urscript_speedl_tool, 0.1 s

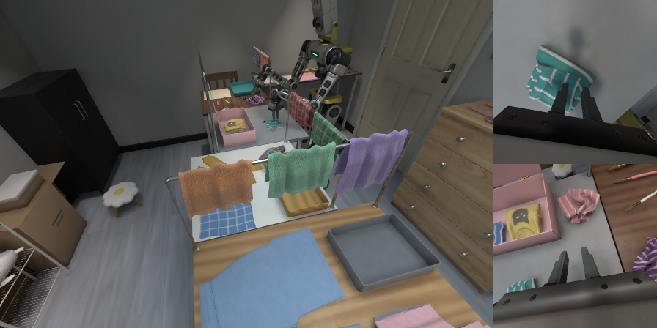R 14 624 1665, -56 82 -12, -20 1 98, 26. L 183 755 1473, 0 100 0, 85 0 52, 25. Base. Camera 1583, -4 64 77, 100 6 0

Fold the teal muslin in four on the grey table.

speedl(in_tool([0.000, 0.000, 0.000, 0.00, 0.00, 0.00]), a=5) # right
rq_move(196) # right
speedl(in_tool([0.001, 0.006, 0.023, 0.00, 0.00, 0.15]), a=5) # left
rq_move(197) # left
set_base([0.000, 0.000, 0.00])
